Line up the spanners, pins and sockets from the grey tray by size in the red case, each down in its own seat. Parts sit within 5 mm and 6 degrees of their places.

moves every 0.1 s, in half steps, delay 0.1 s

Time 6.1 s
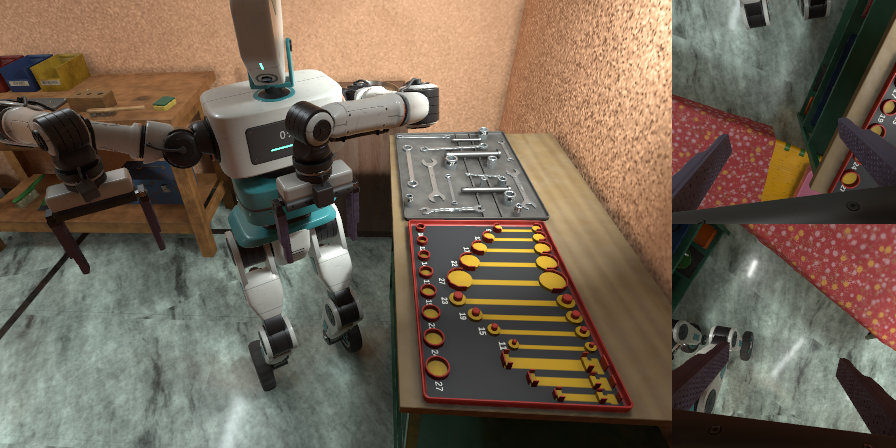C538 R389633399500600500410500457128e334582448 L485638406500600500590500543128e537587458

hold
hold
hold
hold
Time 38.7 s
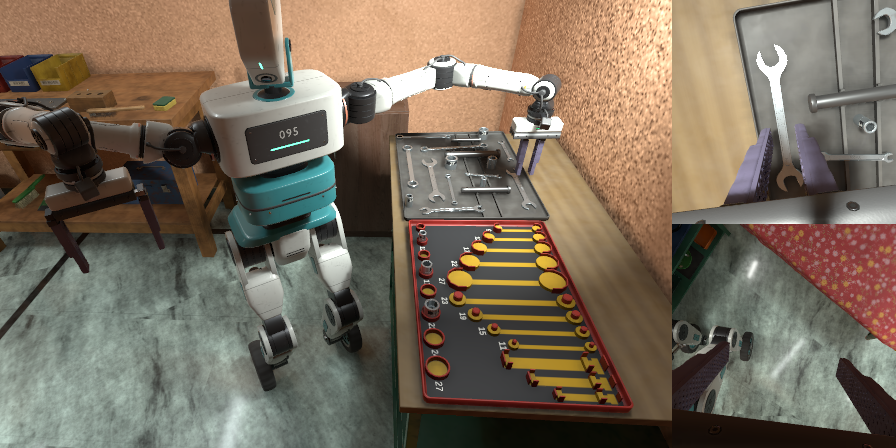C538 R389633400500600500410500457128e334583448 L637679528500600500400500507028e574611569

hold
hold
L500512500
L501526502
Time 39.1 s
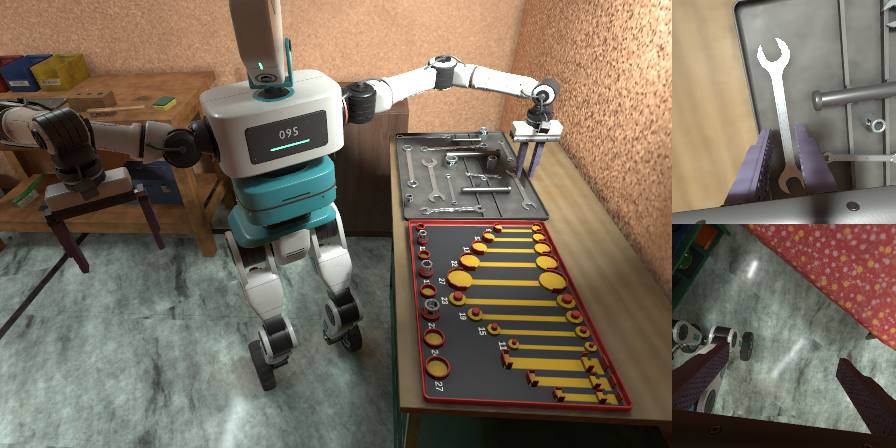C538 R389633400500600500410500457128e334583448 L638681529500600500400500507028e574611569

L501536502
L500540500
L500538500
L500530500
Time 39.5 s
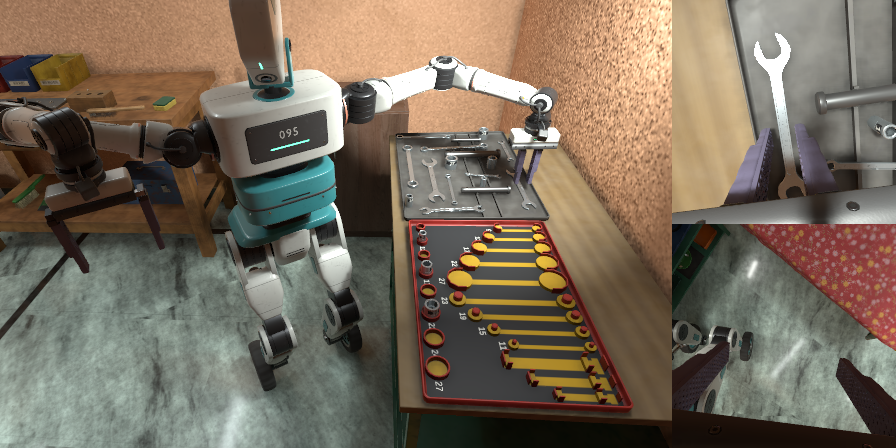C538 R389633400500600500410500457128e334583448 L638689529500600500400500507028e575611568

L500520500
L499512498500500500472
L500506500
L500502500
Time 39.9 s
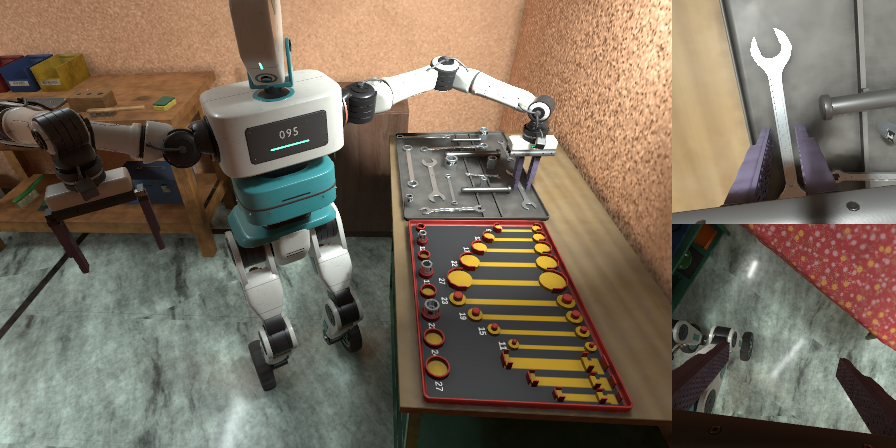C538 R389633400500600500410500457128e334583448 L638693529500600500400500507028e575611568

hold
hold
hold
L500498500
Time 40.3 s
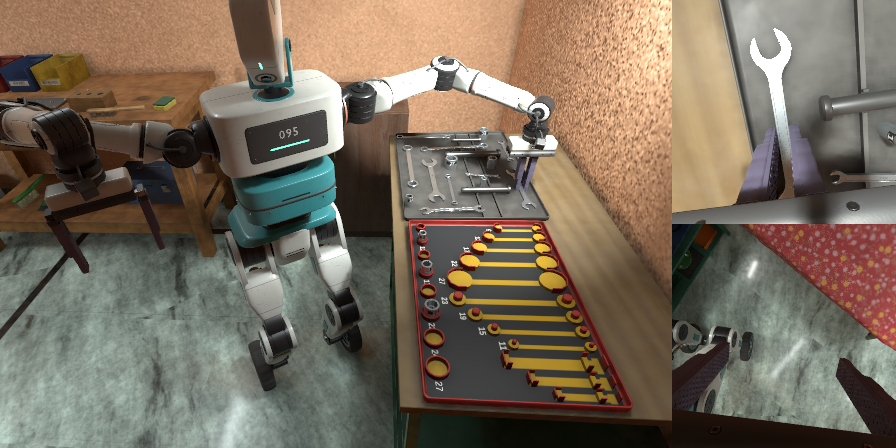C538 R389633400500600500410500457128e334583448 L638694529500600500400500507014e575611568

L500490500
L500474500
L500452500e497504508
L498434496500502500500e496506506
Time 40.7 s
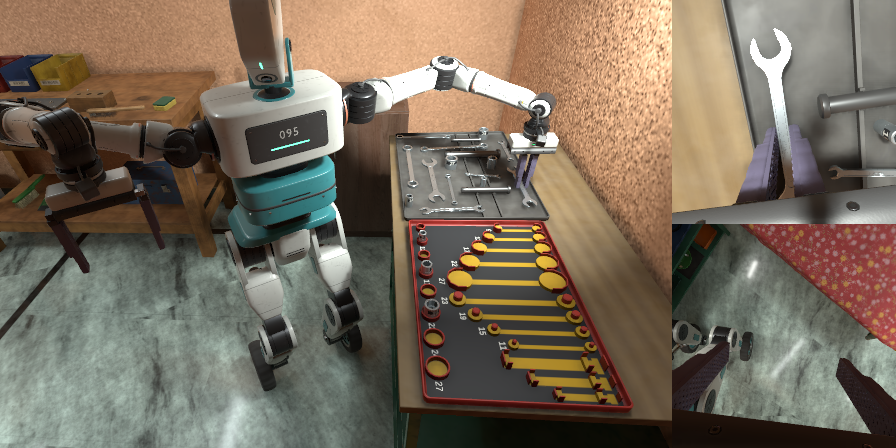C538 R389633400500600500410500457128e334583448 L638690529500600500400500507014e575611568

L492430482500510500500
L482436460500522500500
L467454427500538500500
L456472401501552502500
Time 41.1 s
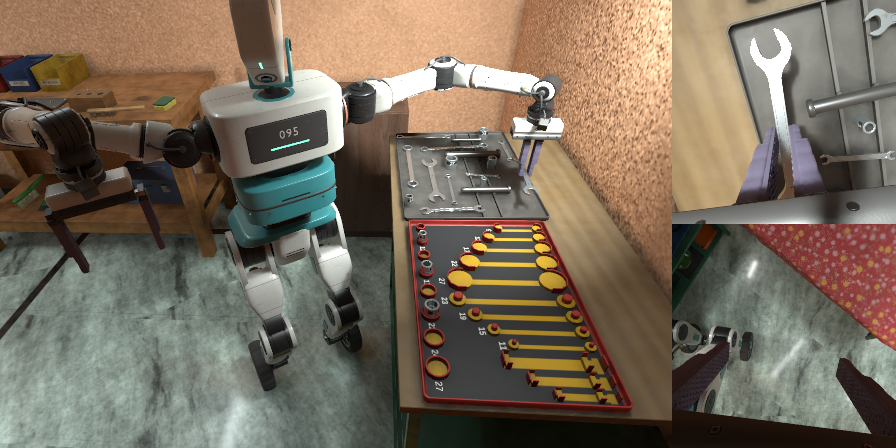C538 R389633400500600500410500457128e334583448 L635676523501600500402501519014e574612569

L451486390501558502500
L449494391500558500500
L449498389498558501500
L449500389499558503500
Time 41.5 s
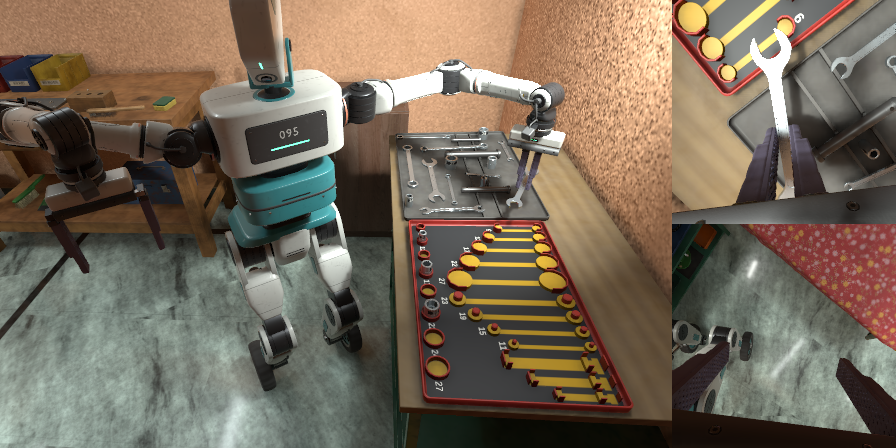C538 R389633400500600500410500457128e334583448 L625673499501600500419500558014e579612561

L450500389500558500500
L450498389500558500500
L451498390498558501500e520502421
L451500390498558501500e516498418
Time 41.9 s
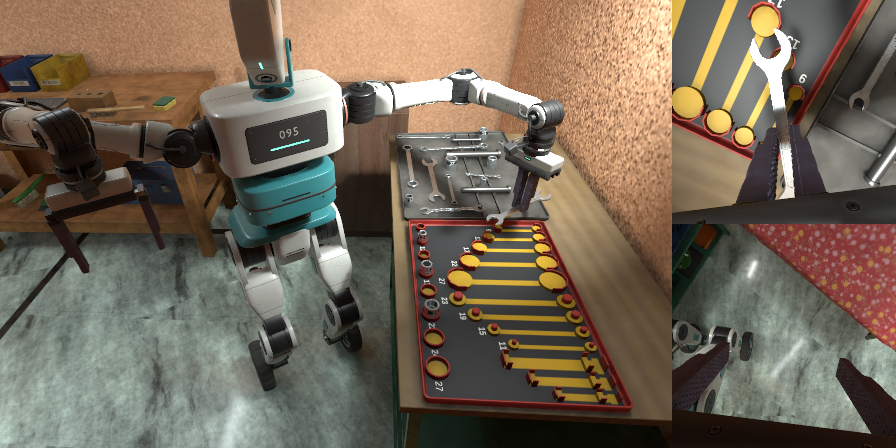C538 R389633400500600500410500457128e334583448 L614673475500600501452499588014e585614545

L451504390498558501500e510502415
L452510392500558500500e505504412
L457526408499550498500
L466540428497538499500
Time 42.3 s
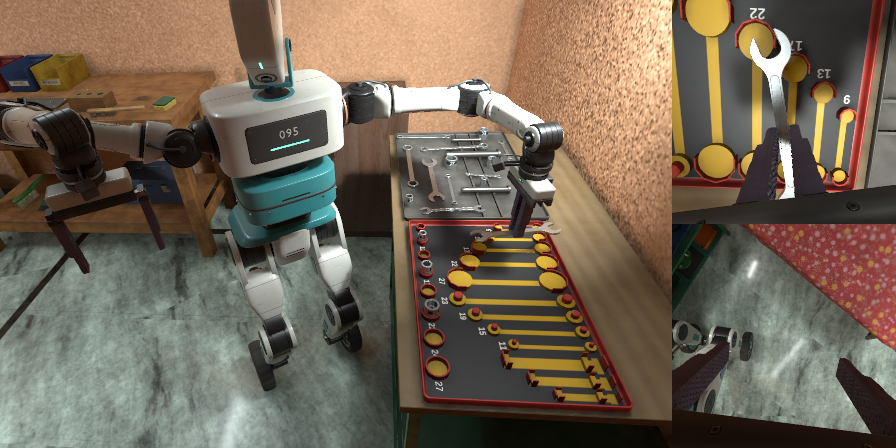C538 R389633400500600500410500457128e334583448 L604676451500600501495499600014e587614526

L482544460498522501500
L495536485
L499520498
hold
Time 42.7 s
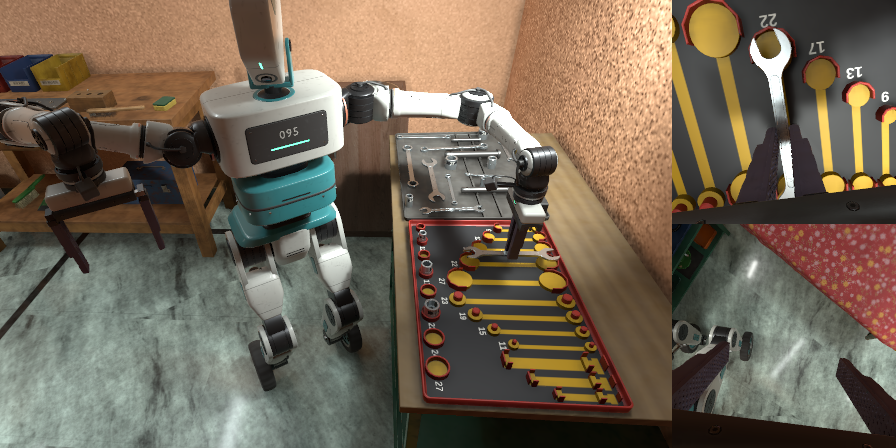C538 R389633400500600500410500457128e334583448 L600684443500600500509500600014e587617517

hold
hold
L500504500
L498510501
L499516503
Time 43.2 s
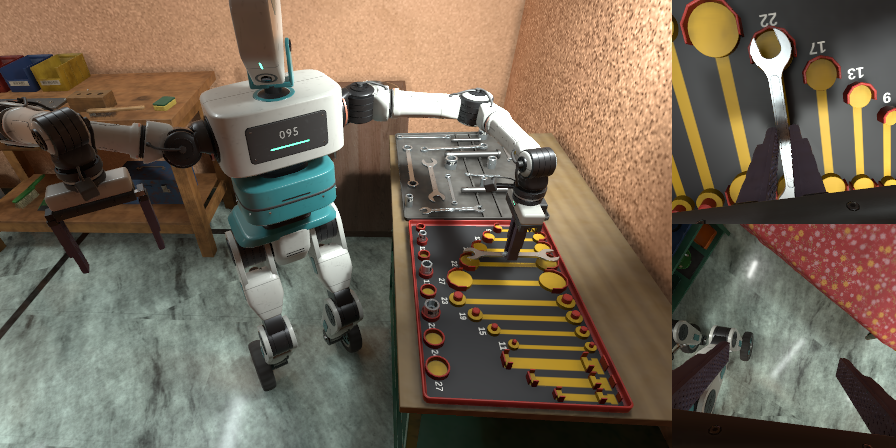C538 R389633400500600500410500457128e334583448 L600685443500600500508500600014e587617517

L501520502
L500518500
L499514498
L500508500
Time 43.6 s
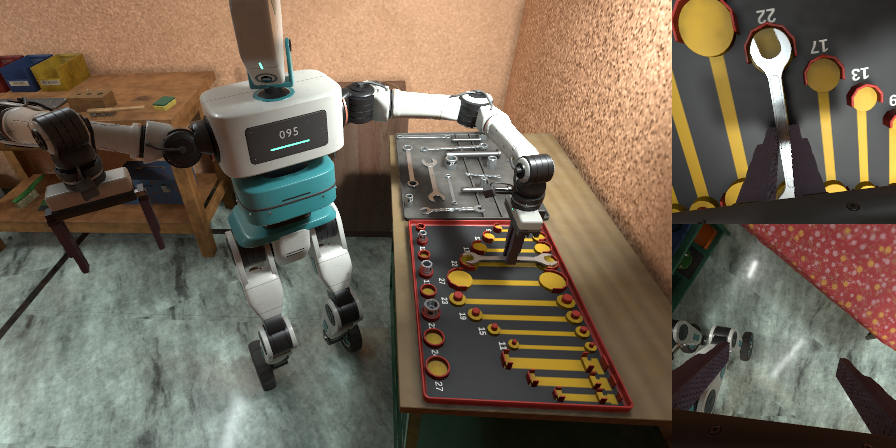C538 R389633400500600500410500457128e334583448 L600689443500600500508500600014e587619517

L500504500500500500510
L500502500500500500507
hold
hold
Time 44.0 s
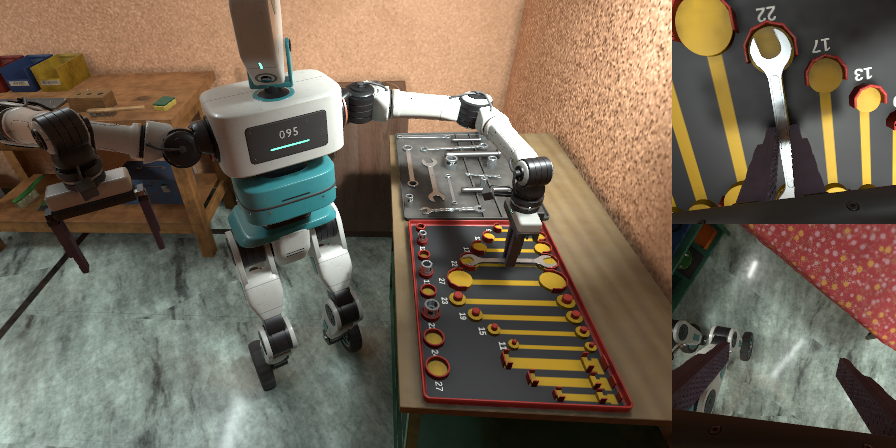C538 R389633400500600500410500457128e334583448 L600690443500600500508500600014e587619517

hold
hold
L500498500
L500490500
L500480500
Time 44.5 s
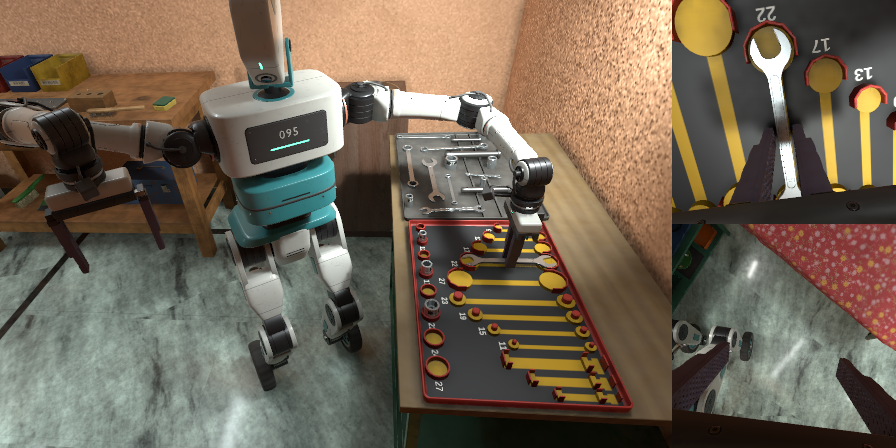C538 R389633400500600500410500457128e334583448 L600690443500600500508500600021e587619517

L500464500
L500450504
L504444520500498500500
L509446544500494500500
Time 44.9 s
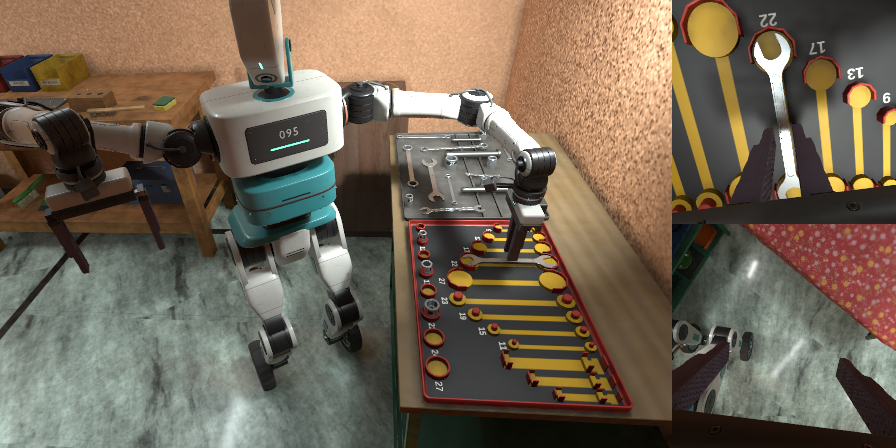C538 R389633400500600500410500457128e334583448 L600683444500600500508500600021e587617518

L516460576500490500500
L523476601500488500521
L525488616501486502500
L524496618503484501500
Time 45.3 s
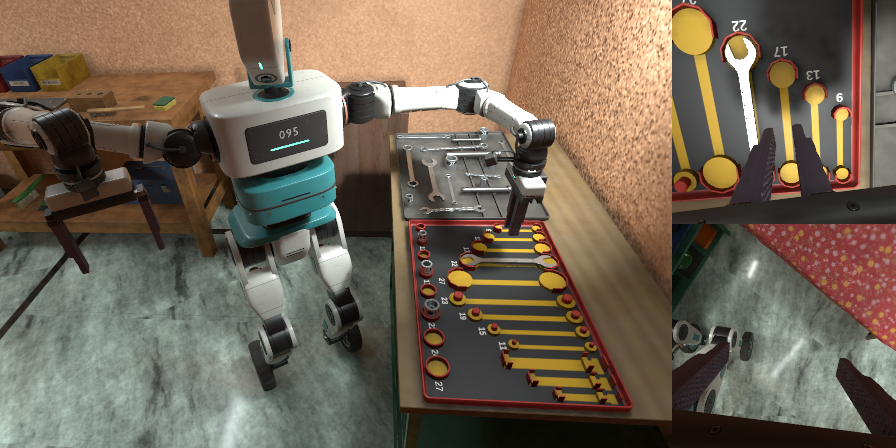C538 R389633400500600500410500457128e334583448 L604674459501600499502501600021e587614533

L524500618502484499500
L524500618500484500500
L527500619501484502500
L526500618501484502500
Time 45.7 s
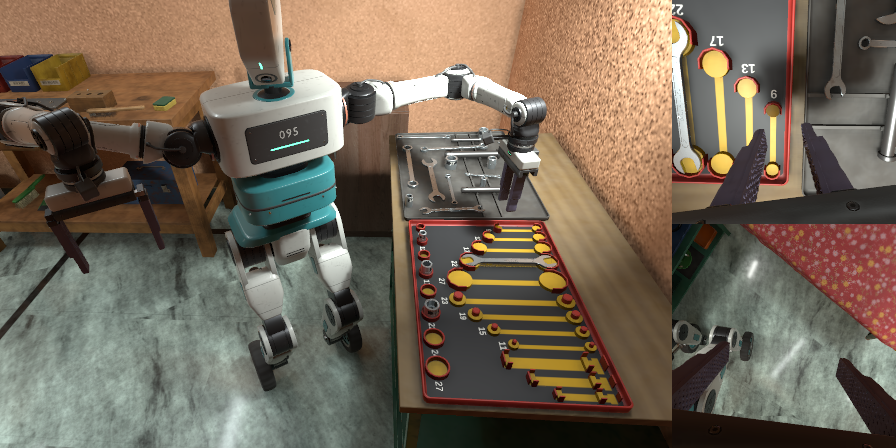C538 R389633400500600500410500457128e334583448 L609673485501600499489501599042e581613556

L526500618503486501500e456494579
L524500618503486501500e453500571
L526500618500484500500e453500562
L526500618500484500500e453498556
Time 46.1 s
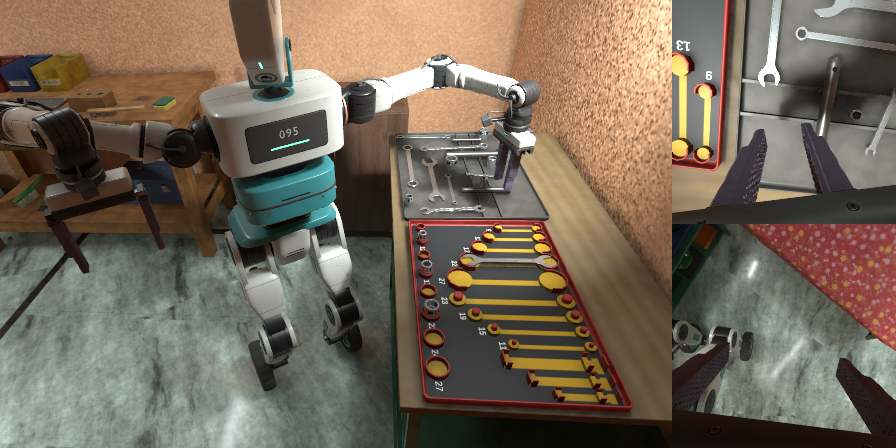C538 R389633400500600500410500457128e334583448 L614673511500600500478500598042e571611573

L526500618502484499500e454496549
L524502618502484499500e459498540
L524504618502486499500e461498535
L525506616502486499500e467498528
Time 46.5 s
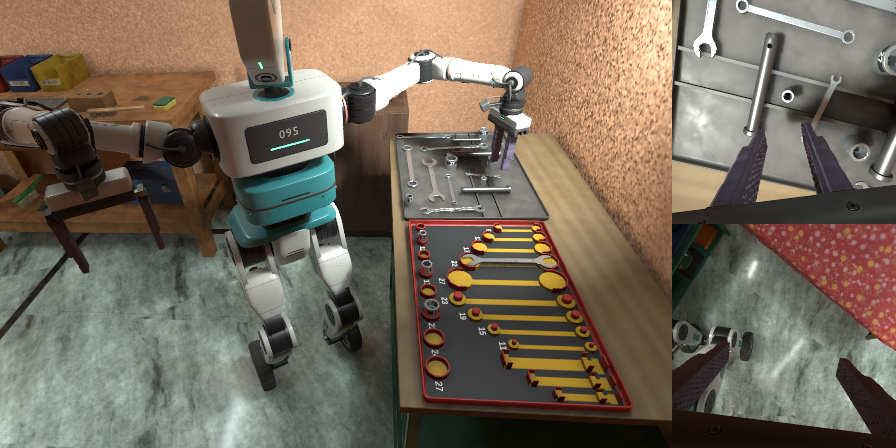C538 R389633400500600500410500457128e334583448 L619674537500600499466501594042e561611584

L523516606502486499500e476500520
L519528588500488500500
L514534555500492500500
L507532525502496499500
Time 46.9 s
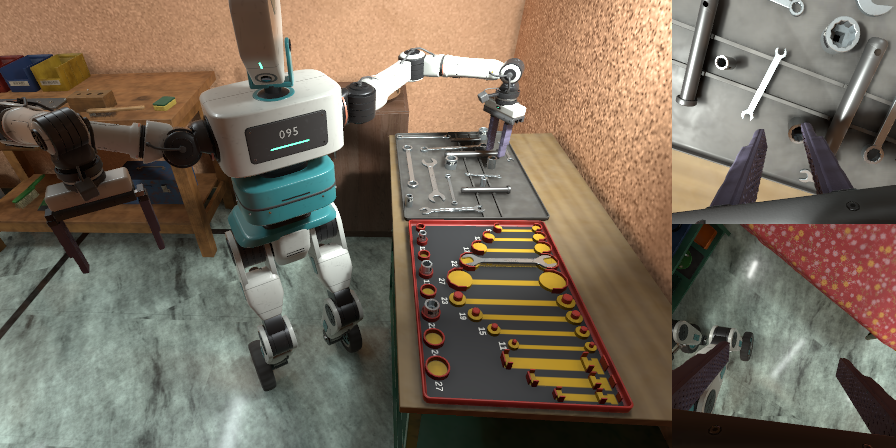C538 R389633400500600500410500457128e334583448 L623676558500600499458500591042e554611589

L501518508
hold
L500500500
hold
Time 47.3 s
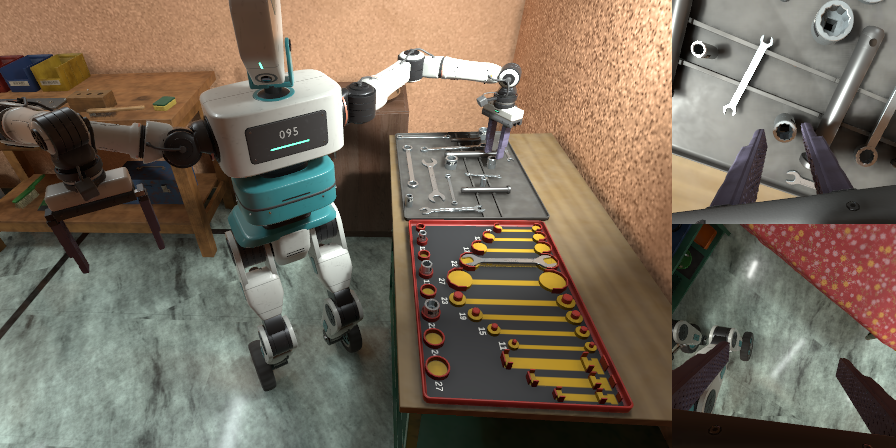C538 R389633400500600500410500457128e334583448 L625681564500600500456500590042e554611590

L500502500
L500508500
L500516500
L500522500
L500526500
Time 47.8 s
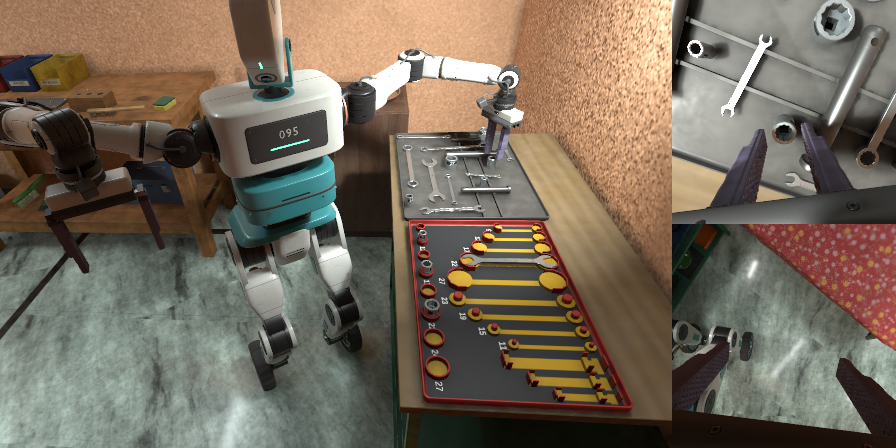C538 R389633400500600500410500457128e334583448 L625683564500600500456500590042e554612589

L500524500
L500520500
L500514500
L500508500500500500460
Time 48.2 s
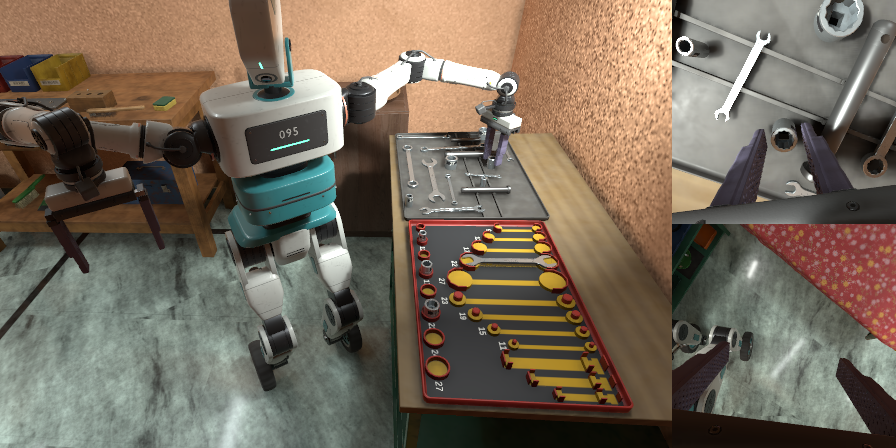C538 R389633400500600500410500457128e334583448 L625688564500600500456500590042e554612589

L500502500500500500460
L500500500500500500460
hold
L500500500500500500471
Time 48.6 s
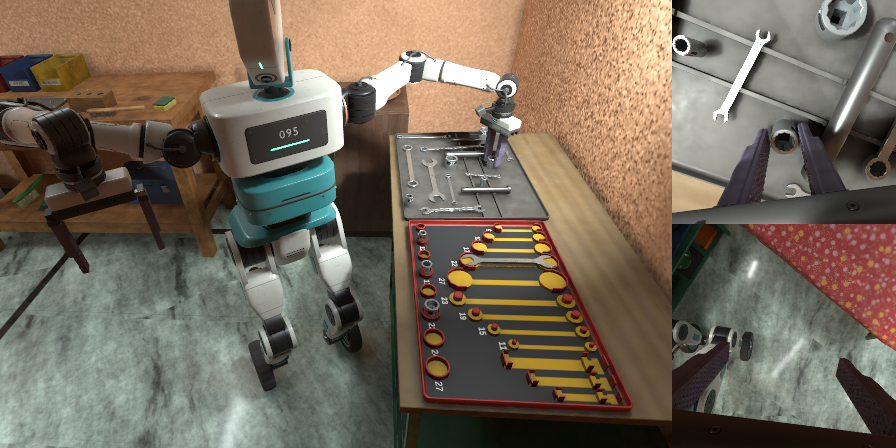C538 R389633400500600500410500457128e334583448 L625689564500600500456500590035e554612589

hold
L500498500
L500490500e499506503
L500476500
L500454500
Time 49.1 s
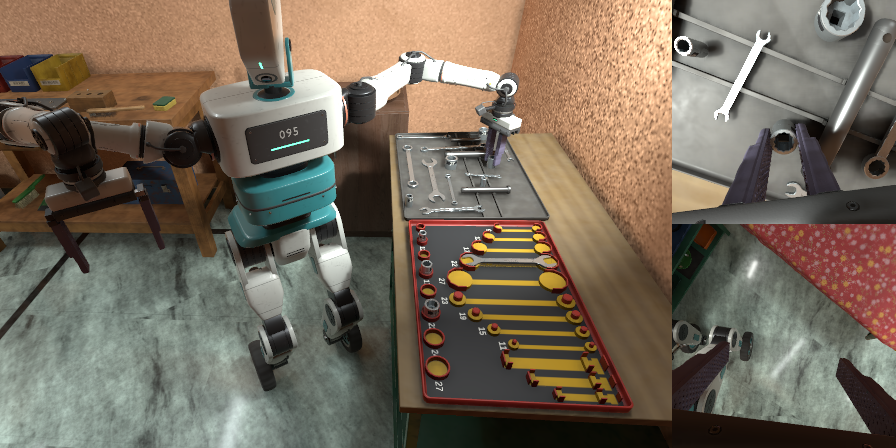C538 R389633400500600500410500457128e334583448 L625689564500600500456500590029e554613589

L497438497
L485442476
L471456449e498494501
L457472423e500500500
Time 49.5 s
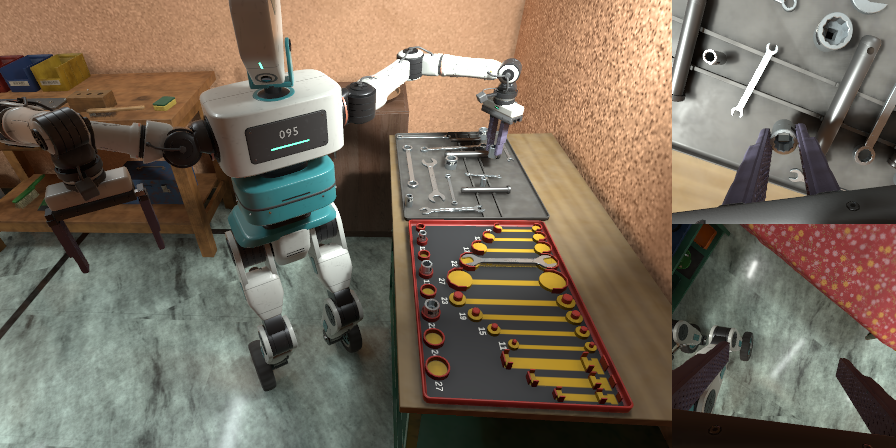C538 R389633400500600500410500457128e334583448 L623676560500600500455500590029e553610590

L446484404e502502499
L440492395e510500493
L439500393e518504487
L440502395
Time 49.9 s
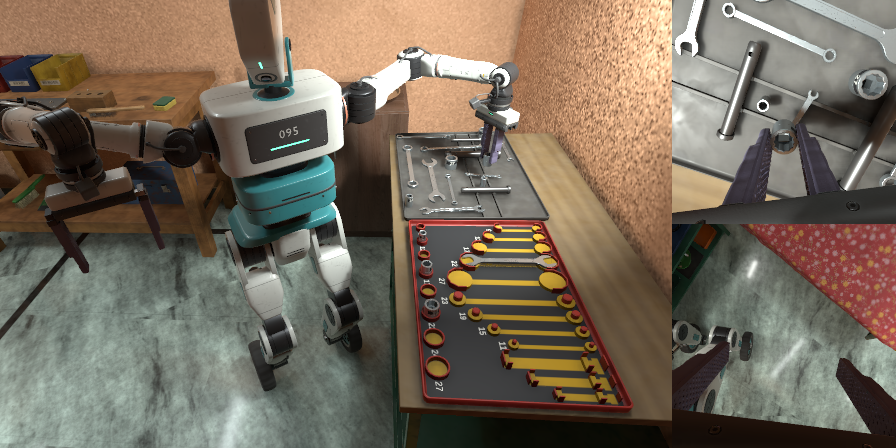C538 R389633400500600500410500457128e334583448 L611673539501600501456500590029e554610589

L440500395
L439500393498502501500
L439500393e548504455
L440500395e553510446
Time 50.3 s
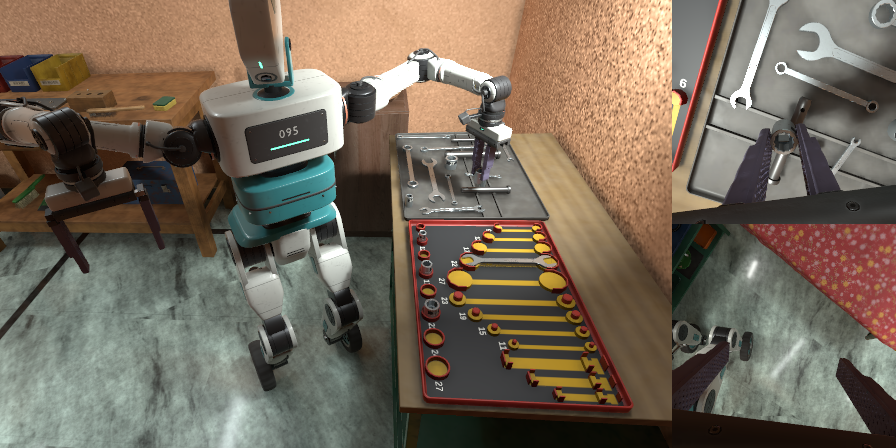C538 R389633400500600500410500457128e334583448 L600673519501600501456500590029e561610584

L441498397
L440498395
L438500396
L440500395
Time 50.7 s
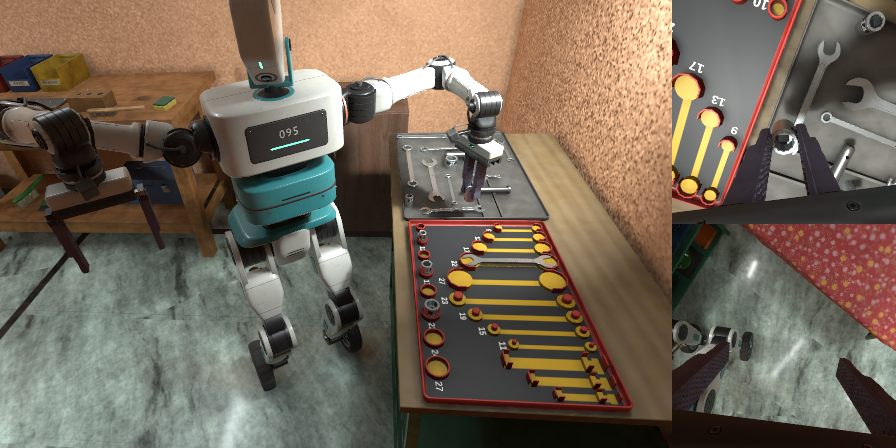C538 R389633400500600500410500457128e334583448 L585673493501600501456500590029e574611570

L440500395
L440500395
L441498397498502501500
L441498397
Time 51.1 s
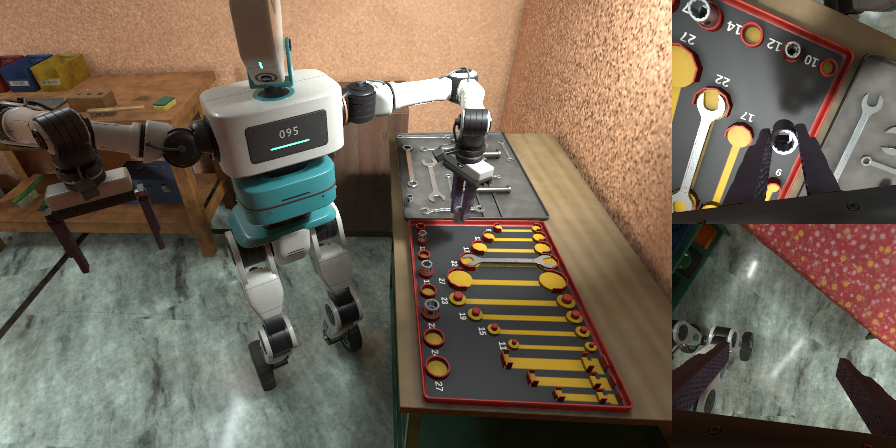C538 R389633400500600500410500457128e334583448 L572674470501600501457500590029e585613547

L440500395e510502380
L440500395e498498378
L440498395e488498379
L438502396
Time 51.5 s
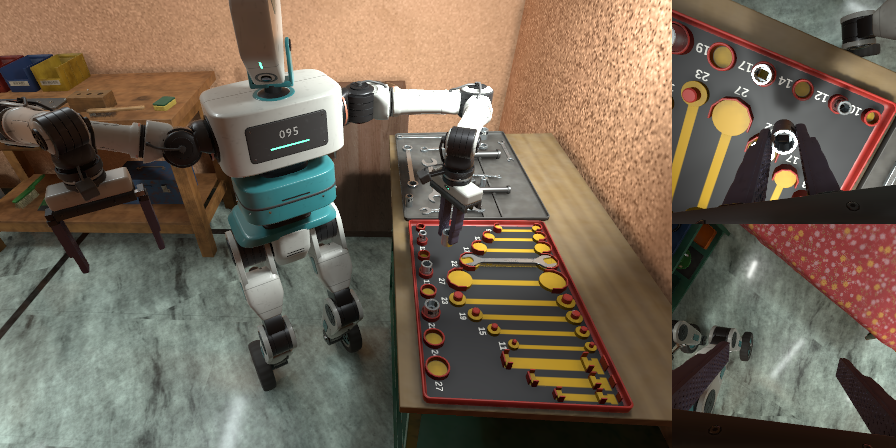C538 R389633400500600500410500457128e334583448 L560674447500600501457500590029e587614520

L442508399
L449520409
L458532425
L476538456
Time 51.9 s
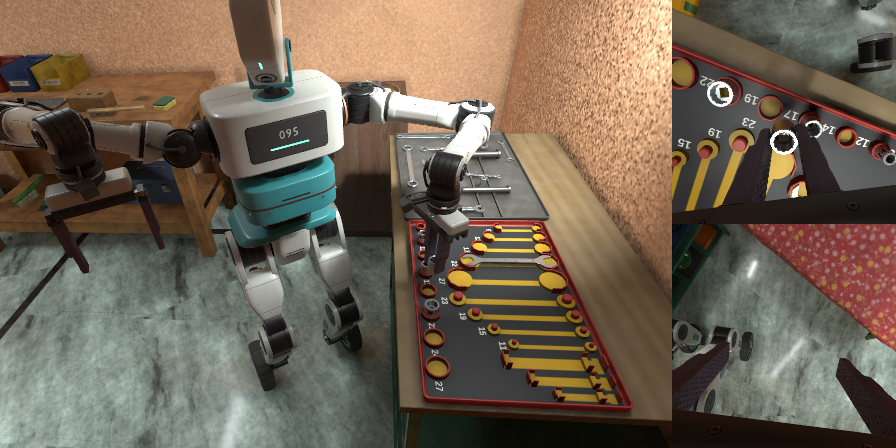C538 R389633400500600500410500457128e334583448 L548677426500600501457500590029e581615495

L491536484
L498520496
L500506500
hold
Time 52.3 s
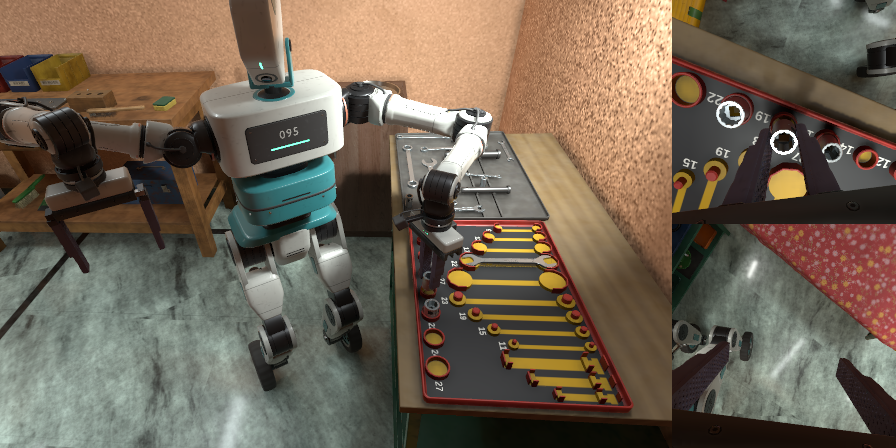C538 R389633400500600500410500457128e334583448 L545683422500600500457500590029e578619490

hold
L503504501
L502512499
L500518500
L500520500
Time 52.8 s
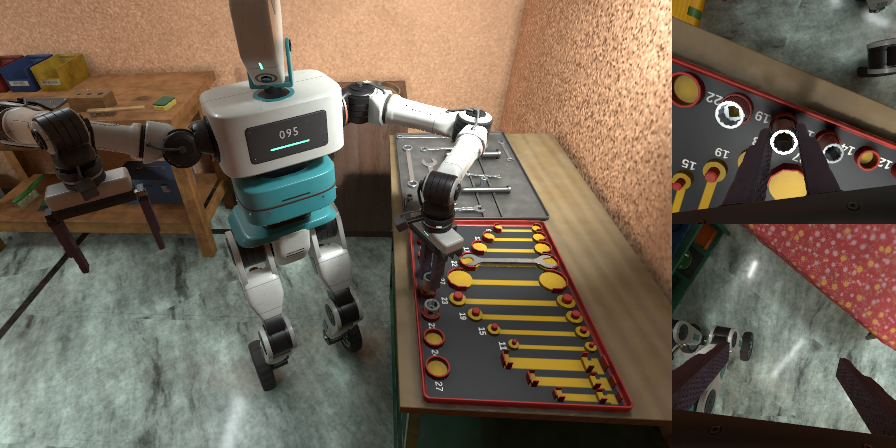C538 R389633400500600500410500457128e334583448 L546684422500600500457500590029e578619490

L500518500
L500514500
L500508500
L500504500500500500510
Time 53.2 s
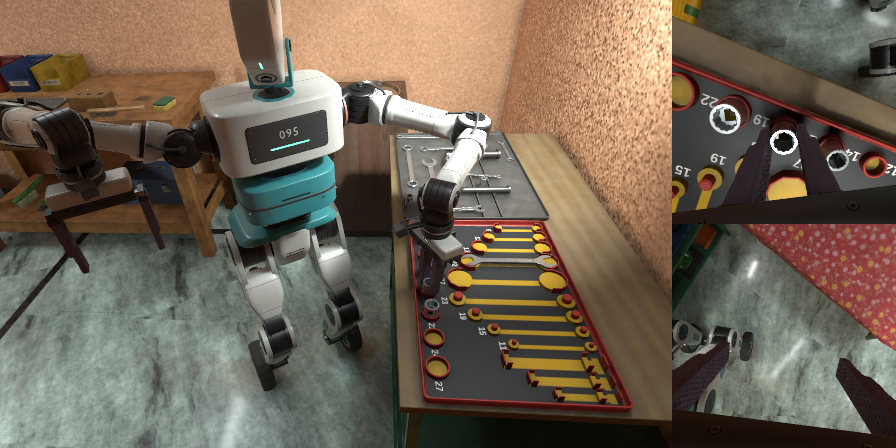C538 R389633400500600500410500457128e334583448 L546688422500600500457500590029e578621490

L500502500500500500508
hold
hold
L500498500
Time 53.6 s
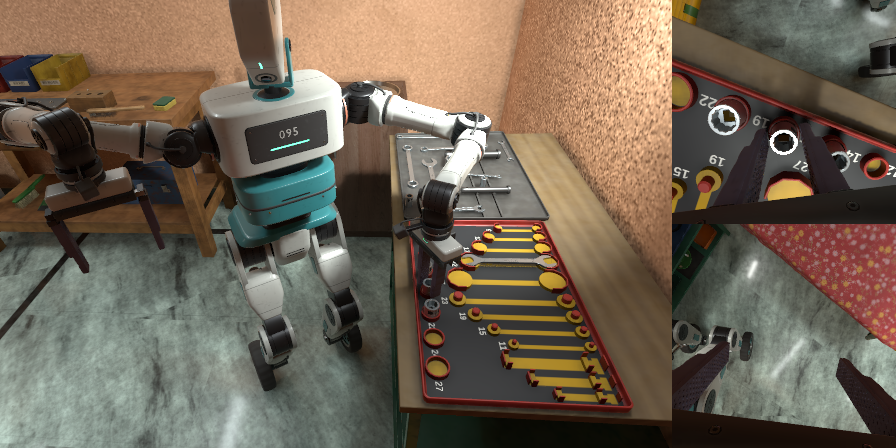C538 R389633400500600500410500457128e334583448 L546688422500600500457500590039e578621490

L500492500
L500484500
L500472500
L502460504
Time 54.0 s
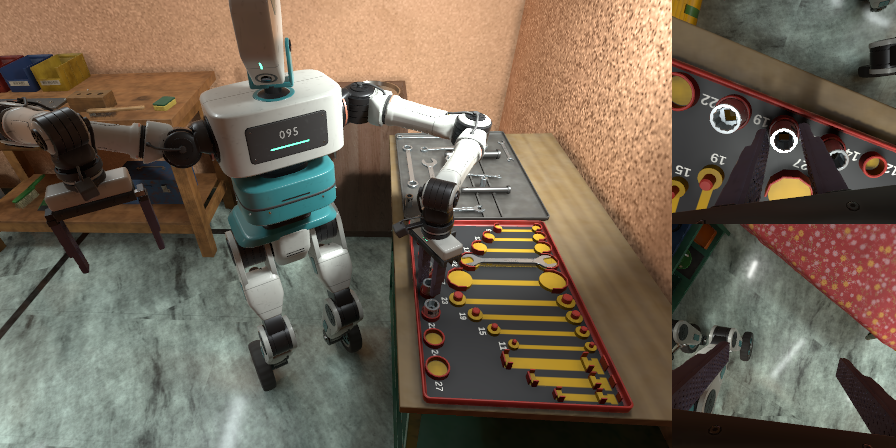C538 R389633400500600500410500457128e334583448 L546687422500600500457500590037e578621490

L507452516502492499500
L516450532500482500500
L533462560500466500500
L546474584500452500485
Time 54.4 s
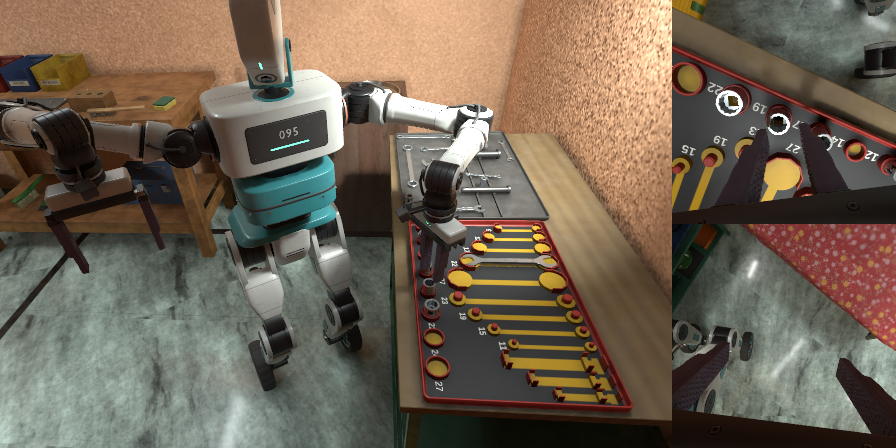C538 R389633400500600500410500457128e334583448 L547677425500600500451500587037e580617493

L552486597501444502500
L554494603503442501500
L554500603503440501500
L554500603502440499500
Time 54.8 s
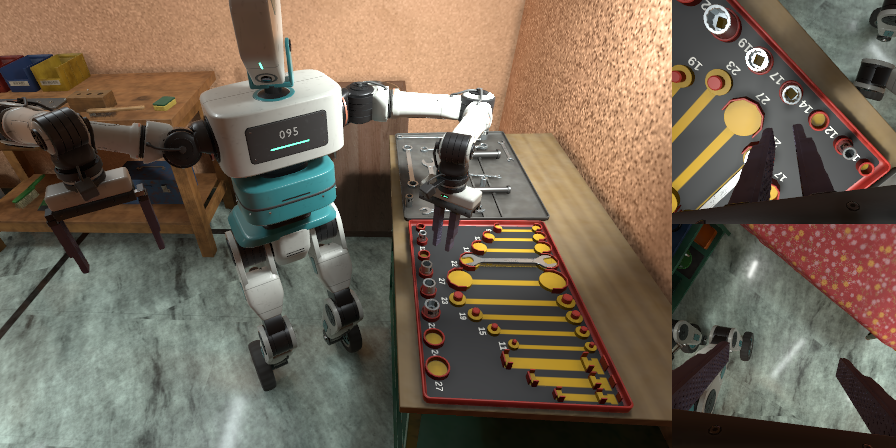C538 R389633400500600500410500457128e334583448 L557673443500600499425501566023e587615515

L554500603502442499500
L554500603501442502500
L554502603501442502500
L554500603502442499500
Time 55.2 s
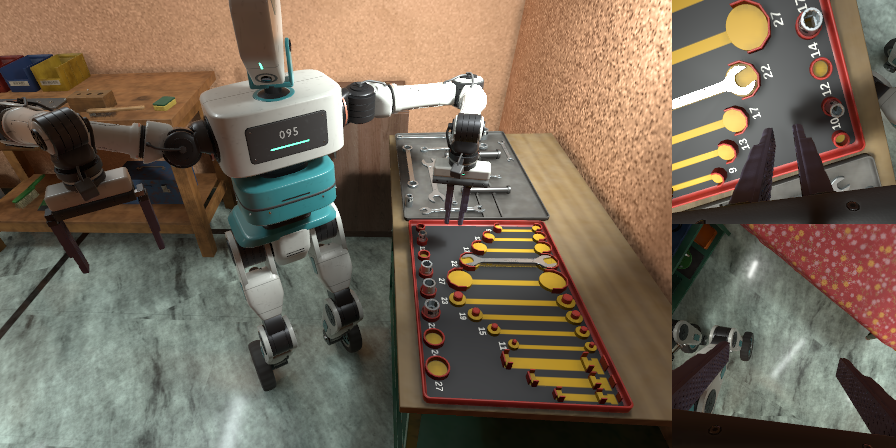C538 R389633400500600500410500457128e334583448 L570673468500600499402500521022e586614542

L554500603502442499500
L554500603502442499500
L554500603502442499500e447496592
L554500603502442499500e443500582
